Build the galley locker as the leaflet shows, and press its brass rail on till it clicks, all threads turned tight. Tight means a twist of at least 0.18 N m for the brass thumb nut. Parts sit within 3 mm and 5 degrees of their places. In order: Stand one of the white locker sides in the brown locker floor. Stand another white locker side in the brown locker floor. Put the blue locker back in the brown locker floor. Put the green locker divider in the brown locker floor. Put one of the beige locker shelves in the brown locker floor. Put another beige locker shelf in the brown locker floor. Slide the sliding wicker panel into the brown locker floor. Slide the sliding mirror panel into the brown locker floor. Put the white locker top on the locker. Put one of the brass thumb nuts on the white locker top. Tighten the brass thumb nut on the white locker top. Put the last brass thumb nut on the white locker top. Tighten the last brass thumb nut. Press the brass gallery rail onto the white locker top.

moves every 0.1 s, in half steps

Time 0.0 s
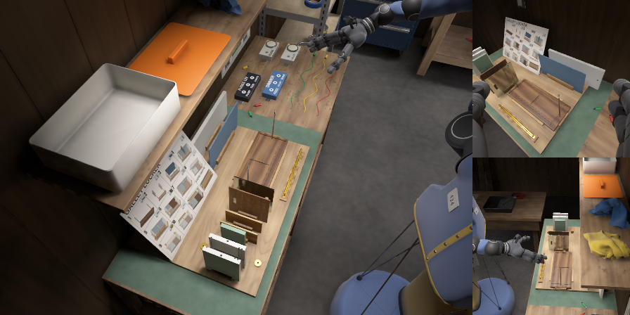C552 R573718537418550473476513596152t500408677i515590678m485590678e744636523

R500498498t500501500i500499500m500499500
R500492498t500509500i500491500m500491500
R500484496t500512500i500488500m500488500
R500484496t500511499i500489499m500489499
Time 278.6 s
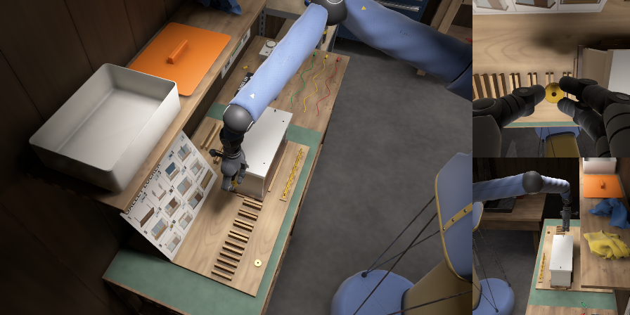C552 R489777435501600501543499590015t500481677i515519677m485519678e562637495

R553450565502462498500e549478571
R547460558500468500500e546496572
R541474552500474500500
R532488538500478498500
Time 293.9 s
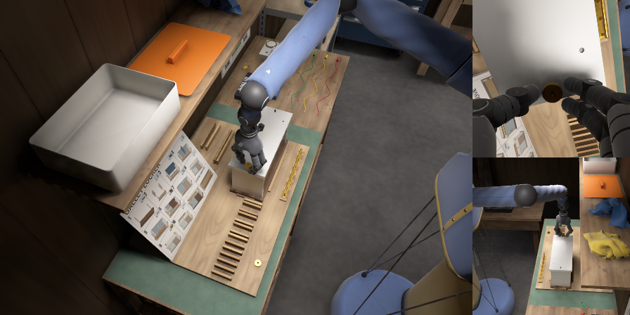C552 R501776453501600500580500440028t500474676i515525678m485525678e575642517

R500496496500398500500
R502496496500396500500
R502496496500394502500e495474482
R502498496500394502500
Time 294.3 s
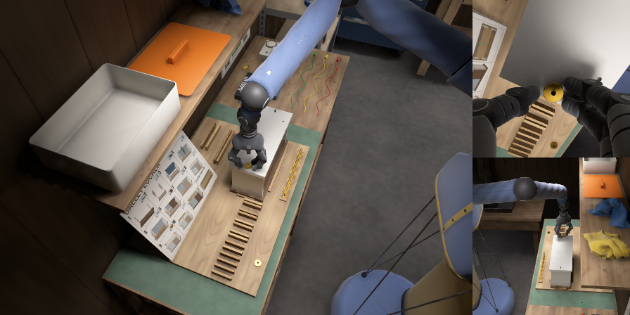C552 R501776453500600500599500512028t500474676i515525678m485525678e574635513

R504496496500394500500e493468476
R504498496500396500500
R502496496500394500500
R504498496500394500500e493468472
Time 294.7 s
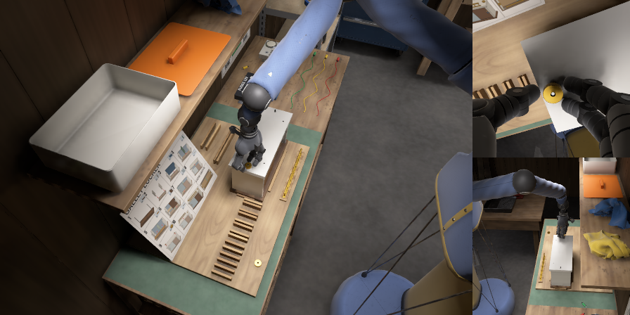C552 R501776453501600500563500577028t500474676i515525678m485525678e573628508

R502496496500394500500
R504496496500394500500
R504496498500394500500
R504496500500402502500e496468468
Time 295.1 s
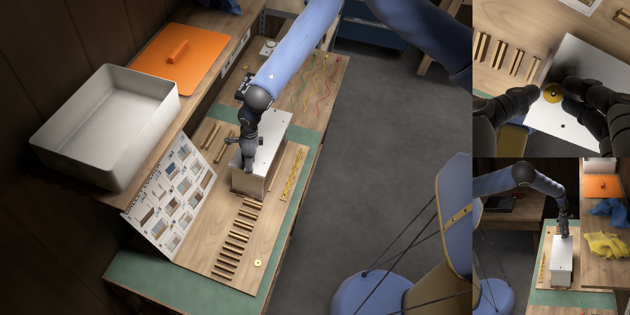C552 R501776453501600500492500600028t500474676i515525678m485525678e572620501

R502496498500438502500
R502496496500476500500
hold
hold
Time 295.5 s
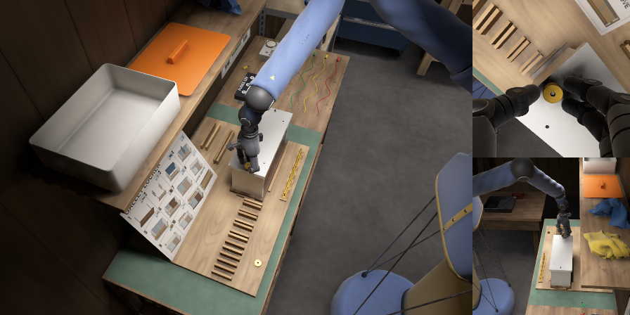C552 R502776453500600500464500593028t500474676i515525678m485525678e572616498

R502498498500504500500t500503500i500496500m500496500e497518512
R502496498502508500500t500504500i500495500e499524518
R502498498502512500500m500496500
R502498496500522500500t500504500i500495500m500496500
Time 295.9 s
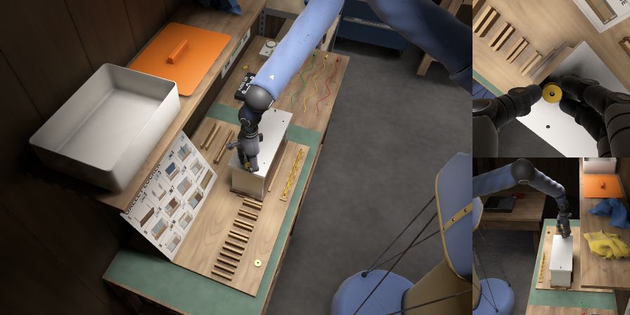C552 R502776453500600500469500595021t500477676i515521678m485521678e572619500

R500496496500554502500t500499500i500495500m500496500
R498498498500586502500i500499500m500496500
R500498498500602500500t500501500i500499500m500499500
R500498498500604500500t500508498i500495498m500495498e499542524
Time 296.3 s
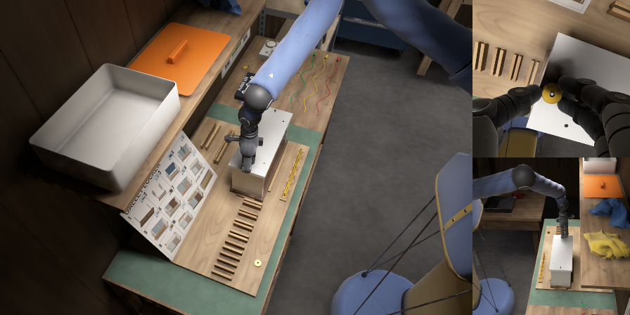C552 R501776453500600500522500598019t500477676i515518678m485519678e573625506

R500496498500606500500t500514495i500490496m500491496
R500498498500606500500t500517494i500487495m500486495
R500498498500604500500e501538522
R502496498500604500500t500515494m500486495
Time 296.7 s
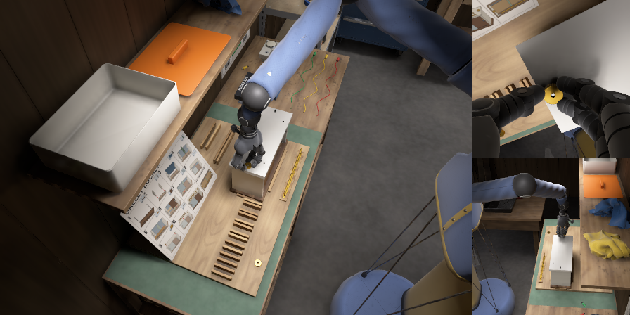C552 R501776453500600500583500556014t500480676i515516677m485519678e574632511

R502496498500604500500
R502498498500606500500e501540518
R502496498500606500500
R502496498500606500500
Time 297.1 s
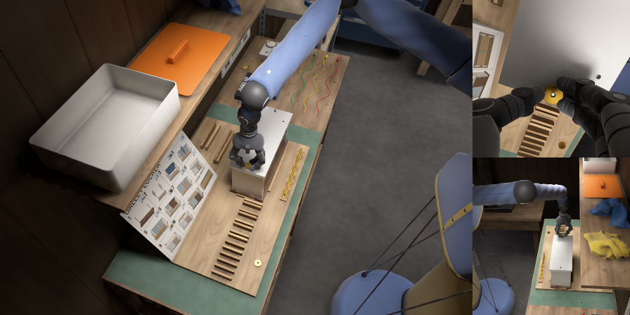C552 R501776454500600500599500483014t500481676i515516677m485519678e575639516

R500496498500604500500e501534514
R500498498500600500500
R500496498500600500500
R502496498500600500500e501534512
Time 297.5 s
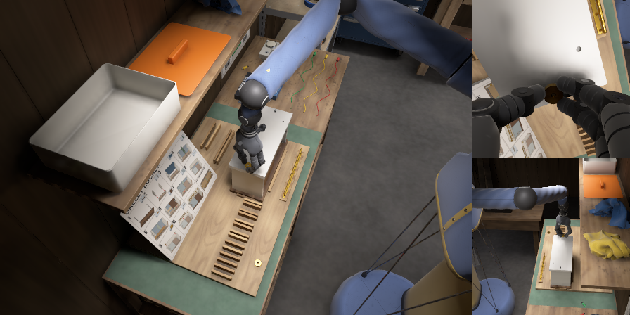C552 R501776454500600500561500421014t500481676i515516677m485519678e576646519

R502498498500600500500
R502496498500600500500e502526508
R502496498500600500500
R500496498500600500500
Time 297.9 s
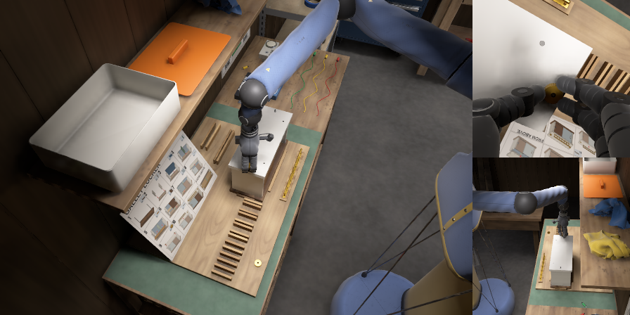C552 R502776454501600500493500400014t500481676i515516677m485519678e577652521

R500496498500600500500e502530508
R500496496502600502500
R500496498502600502500
R500498498500600500500e502524506
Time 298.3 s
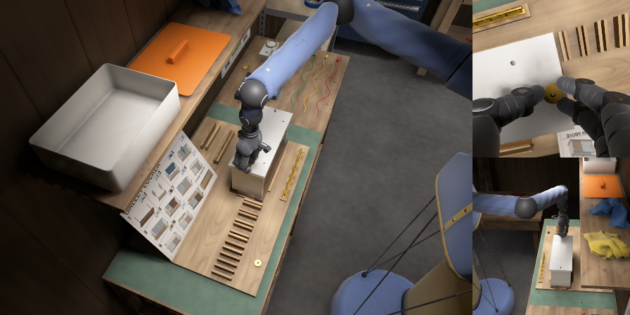C552 R502776454500600501429500430014t500481676i515516677m485518678e577658523

R500496498500602500500
R500496498500600500500
R500498498500586502500
R500496500500548502500e500510500
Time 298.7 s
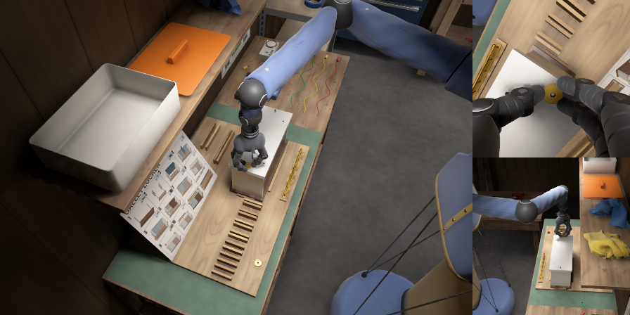C552 R502776453500600500400500492014t500480676i515516677m485518678e577663524

R502496500500516500500
hold
hold
R502498498500500500500
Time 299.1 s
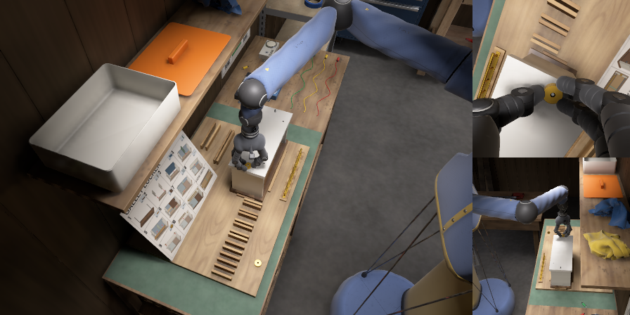C552 R502776453500600500400500499014t500480676i515516677m485518678e577662524

hold
R502496498
hold
Rt500511496i500492497m500490496
R502496500502496500500t500503499i500498499m500497499e500492500
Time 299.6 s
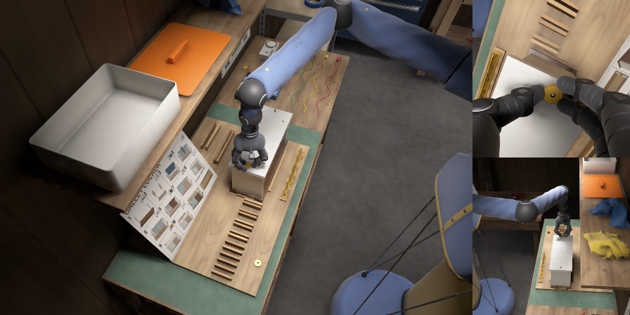C552 R502776453500600500400500500014t500480676i515516677m485518678e577662524

R500496502502492500500t500499500i500501500m500501500e498480496
R500496500500488500500t500498500i500502500m500502500e496476492
R502496500500476500500t500497500i500503500m500504500
R502496502500444500500t500497500i500504500m500504500e496478492
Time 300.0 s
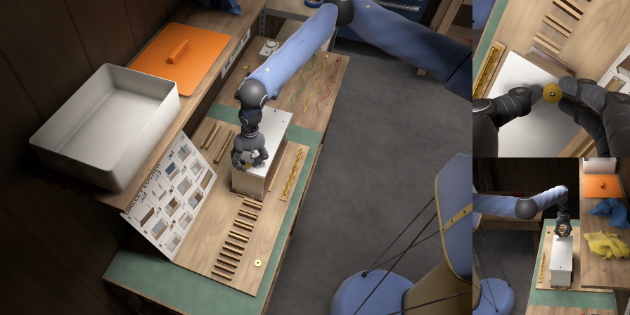C552 R502776453500600500401500486021t500476676i515519678m485521678e577658523

R502496500500414500500
R500496498500402500500t500500499i500503500m500502500e496474492
R502498498502400502500i500501500
R500496498502400502500i500502500m500501500
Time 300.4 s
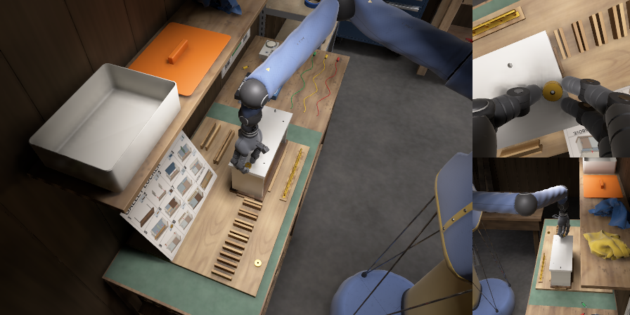C552 R502776454500600500434500425025t500476675i515522678m485524678e577652521

R502498498500400500500t500499501i500502500e495478488
R500496498500404500500t500498501i500502500m500501500
R500496498500408500500i500502500
R500498498502410500500
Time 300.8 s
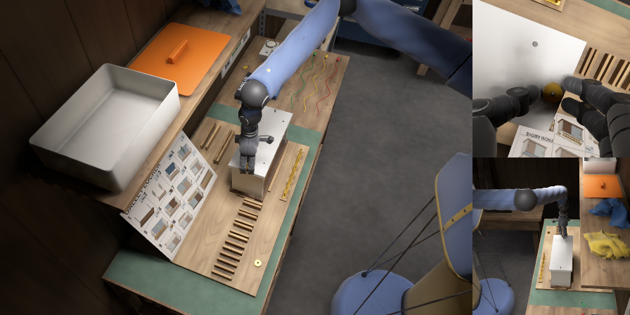C552 R501776454500600500497500400028t500474676i515524678m485525678e576647520

R500496498502404500500
R500496496500402500500
R502496496500400500500
R500496496500398500500
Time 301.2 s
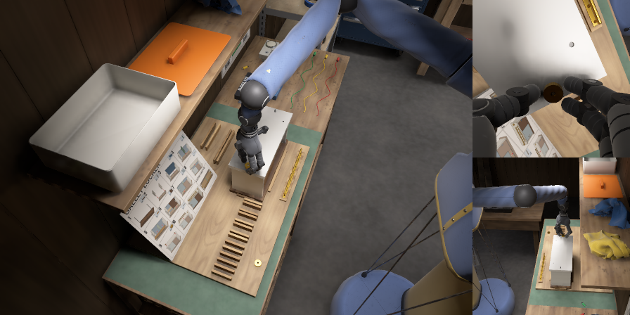C552 R501776454500600500563500423028t500474676i515525678m485525678e576643517

R500496496502398500500e493474482
R500498496502396500500
R502496494500394500500e495470480
R502496496500394500500
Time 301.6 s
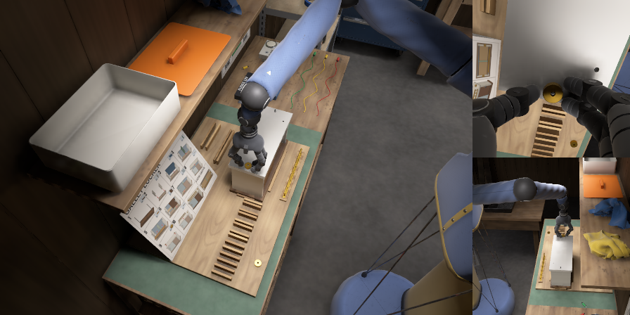C552 R501776453500600500599500487028t500474676i515525678m485525678e574636513

R502496496500396500500e495468478
R502496496500396500500
R502496496500394500500
R504498496500394500500e493472476
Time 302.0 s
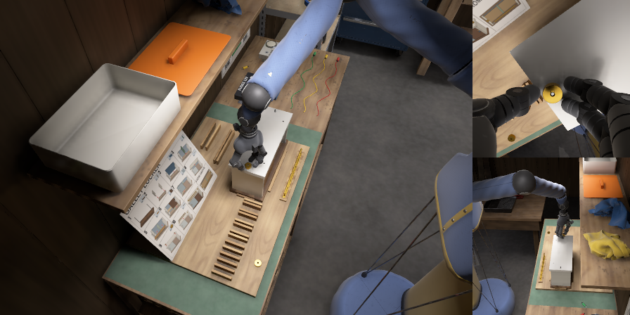C552 R501776453501600500580500560028t500474676i515525678m485525678e574629509

R504498496500394500500
R502496496500396500500
R504496496500396500500e494468468
R504496498500396502500
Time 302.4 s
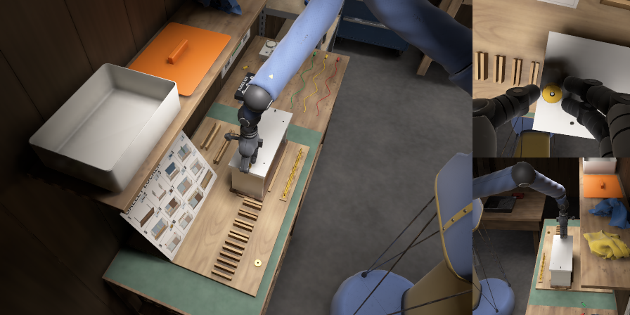C552 R501776453501600500517500599028t500474676i515525678m485525678e573621502

R504496498500394502500
R502496498500406500500
R502496496500446500500
R502496498500482500500
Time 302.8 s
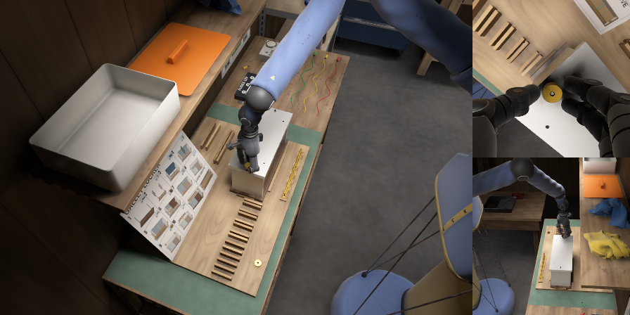C552 R501776453500600500465500594028t500474676i515525678m485525678e572616497

hold
R502498498
Rt500504500i500495500m500495500
R502498494502504500500
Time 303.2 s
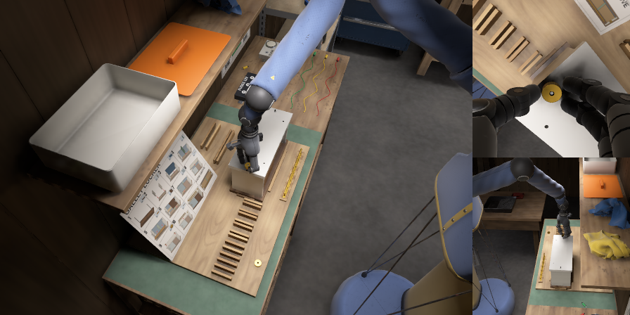C552 R501776453500600500465500594024t500476676i515523678m485523678e572616497

R502498494502508500500t500504500m500495500e496518508
R502498494500514500500t500499500i500495500m500495500
R500498498500528500500m500495500
R500498498500560500500t500501500i500499500m500499500
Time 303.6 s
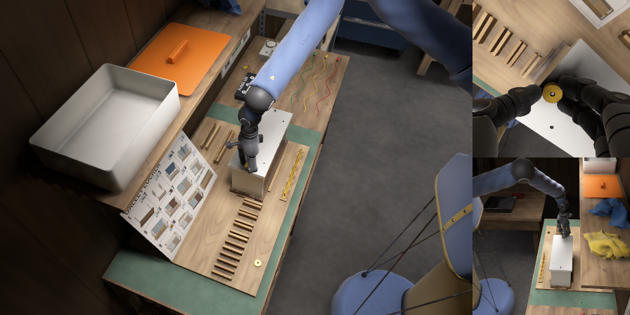C552 R501776453500600501481500598020t500476676i515518678m485519679e572618499

R500498496500590500500t500508498i500496498m500495498
R500498496500602500500t500514496i500492497m500491496
R500496498500604502500t500517493i500488495m500487494e501540528
R500496498500606502500
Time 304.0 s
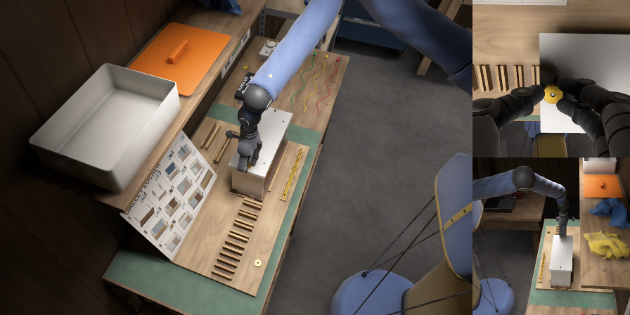C552 R501776453500600500551500586014t500480676i515517677m485518678e573625506

R500496498500606500500t500516494i500489496m500486495
R502496498500606500500e501538522
R502496498500606500500
R502496498500606500500
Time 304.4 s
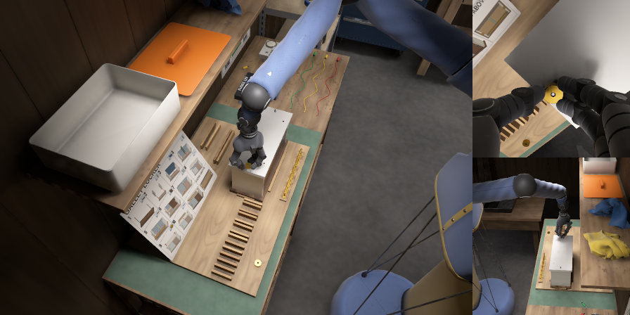C552 R501776453500600500596500526014t500480676i515517677m485518678e574632511

R502496498500604500500
R502496498500606500500e499534514
R502496498500606500500
R502496498502604500500
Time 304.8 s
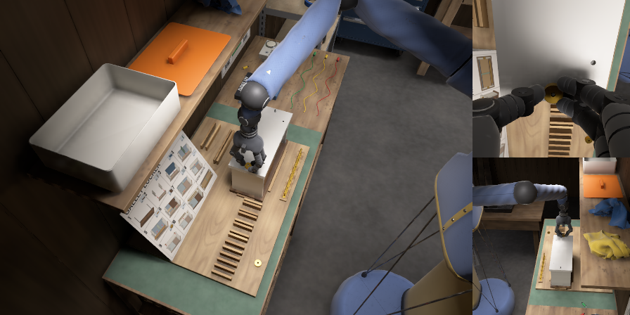C552 R501776454500600500588500452014t500481676i515517677m485518678e575639515

R502496498500604500500
R502496498500602500500e501536514
R502496498500602500500
R502496496500600500500e501530510
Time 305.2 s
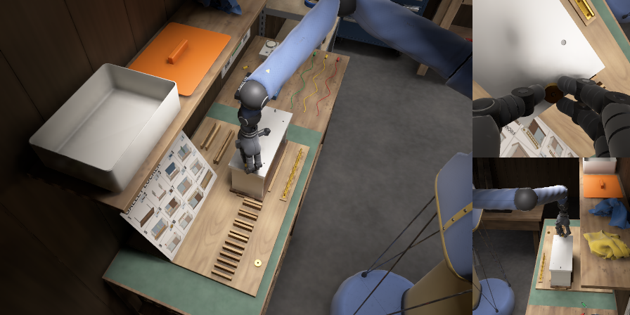C552 R501776454501600500532500405014t500481676i515517677m485518678e576647519

R502496496500600502500
R502496496500600502500
R502496496500600500500e501532510
R502496496500600500500
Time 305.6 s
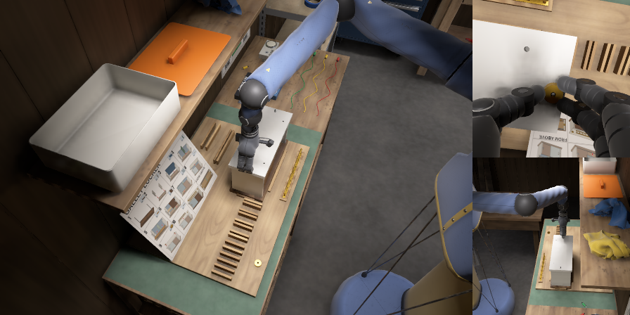C552 R502776454500600500462501408014t500481676i515517677m485518678e577653521

R502496496500600500500e500522504
R502496496500600502500
R502496496500600502500
R500496496500600500500e502528508
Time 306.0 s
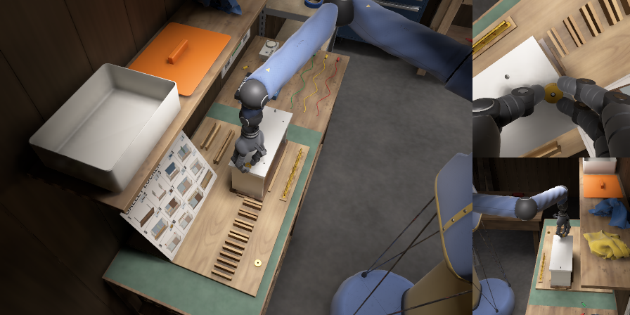C552 R502776453500600501410500456014t500481676i515517677m485518678e577658523

R500496496500600500500
R500496496500576500500
R502496498500536500500
hold
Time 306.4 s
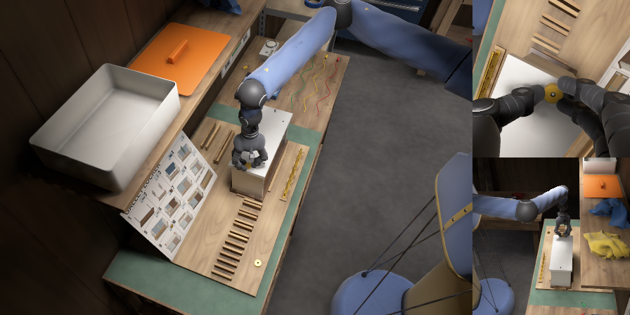C552 R502776453501600500400501498014t500480676i515516677m485518678e577662523

hold
R500496498500496502500t500512495i500492497m500490496e500488498
R500496498500494502500t500503499i500498499m500497499e496478492
R500494498500488500500t500499500i500501500m500501500e496476492
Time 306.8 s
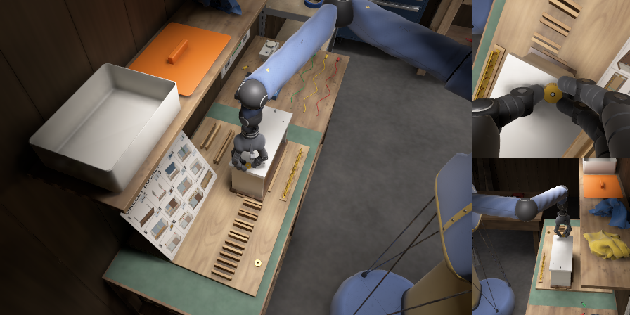C552 R502776453500600500400500496016t500479676i515517677m485518678e577659523

R500496498500478500500t500498500i500502500m500503500e496478492
R500496500502448500500t500497500i500503500m500504500
R502496500502418500500t500497500i500505500m500505500e496478492
R502496498500402500500t500496499i500506500m500505500
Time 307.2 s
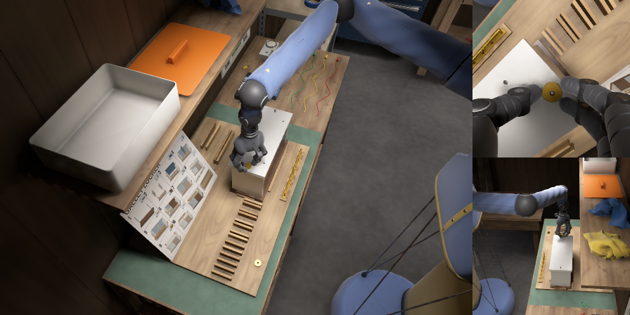C552 R502776454500600501411501454024t500475677i515521678m485523678e576654521

R502496498500400500500t500498500m500503500e498474492
R502498498500400500500
R500496498500400500500
R500498498500404500500e495478488
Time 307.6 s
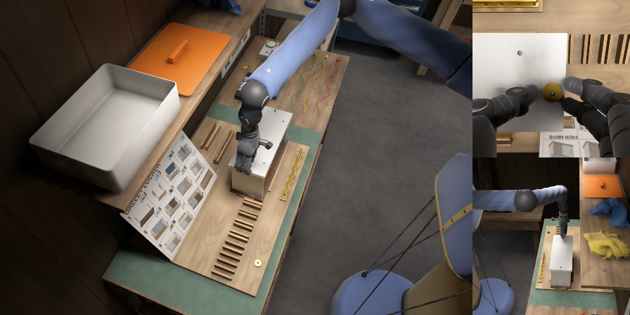C552 R501776454500600500464500407029t500474677i515525678m485525678e576648520

R500498498502408500500e495486490
R500496498502410500500
R502498498500406498500
R500496496500402500500
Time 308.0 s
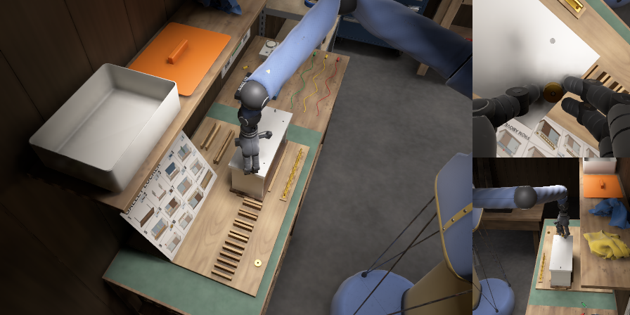C552 R501776454501600500530500405029t500474677i515525678m485525678e576644518

R500496496500400500500e495476486
R502496496502400500500
R500496496500398500500e493470480
R500498496500396500500
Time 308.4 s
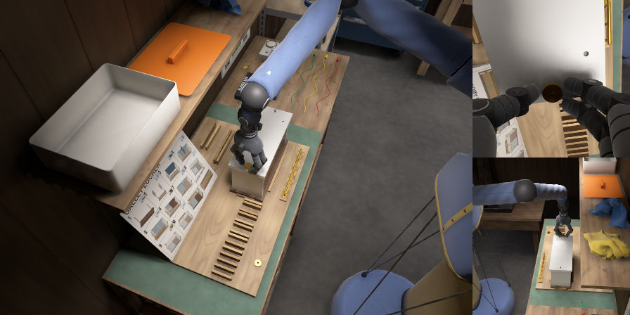C552 R501776453500600500587500450029t500474677i515525678m485525678e575638514

R500496498500394500500
R502496496500396500500e493472478
R502496496500396500500
R502496494502394500500
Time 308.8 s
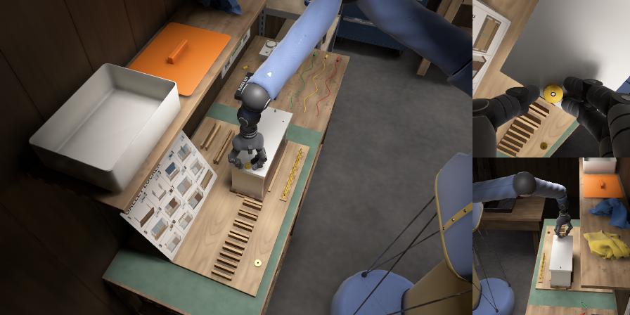C552 R501776453500600500597499524029t500474677i515525678m485525678e574631510

R504496496500394500500e493470474
R504496496500394500500
R504496496500396500500
R504498496500396500500e494470468
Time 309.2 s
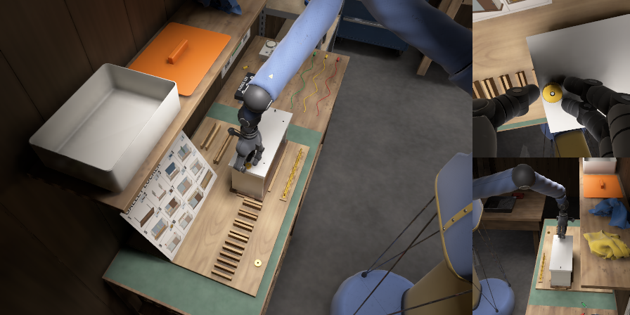C552 R501776453500600501554499584029t500474677i515525678m485525678e573624504

R502496496500396500500
R502496498500394500500
R504496498500394500500
R504496498500406500500
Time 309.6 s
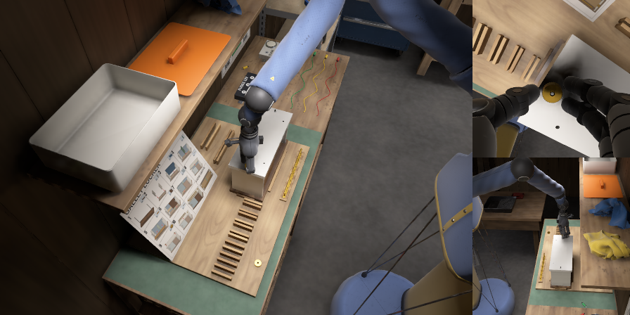C552 R501776453500600500481500598029t500474677i515525678m485525678e572616497

R502496498500442500500e493484476
R502498498500478500500
hold
hold
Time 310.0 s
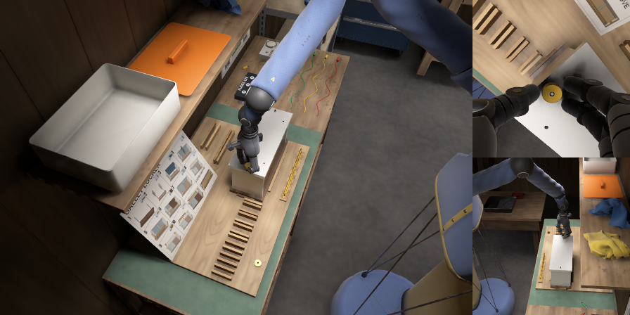C552 R501776453500600500464500593029t500474677i515525678m485525678e571613494

R504496496500504500500t500505500i500496501m500495500e497514510
R504494494500508500500e499522518
R502496496500512500500t500505500i500495500m500495500e499528522
R500498496500522500500t500505500i500494500m500495500e500538532
